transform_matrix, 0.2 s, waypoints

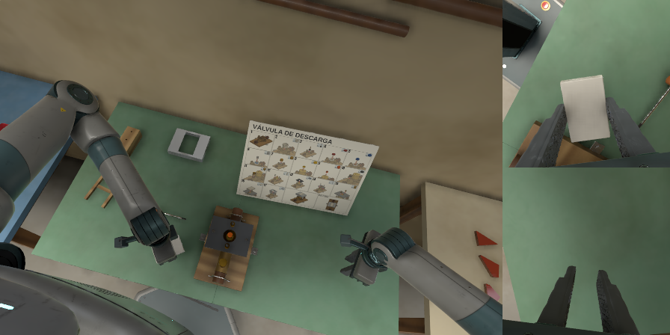R 427 -434 148, 0 0 -100, 99 -12 0, 31. L 278 88 84, 0 0 -100, 68 73 0, 55. Base. Camera 165 -131 1037, 45 8 -89, 36 -93 10
right matrix: 0.125 0.992 -0.001 0.427 0.992 -0.125 -0.005 -0.434 -0.005 0.000 -1.000 0.148; gripper: 0.031
left matrix: -0.734 0.679 0.003 0.278 0.679 0.734 -0.003 0.088 -0.004 0.000 -1.000 0.084; gripper: 0.055
base: 0.000 0.000 0.000

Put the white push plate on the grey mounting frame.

right matrix: 0.125 0.992 -0.001 0.427 0.992 -0.125 -0.007 -0.435 -0.007 0.000 -1.000 0.147
left matrix: -0.791 0.612 0.002 0.287 0.612 0.791 -0.001 0.073 -0.003 0.000 -1.000 0.149; gripper: 0.045
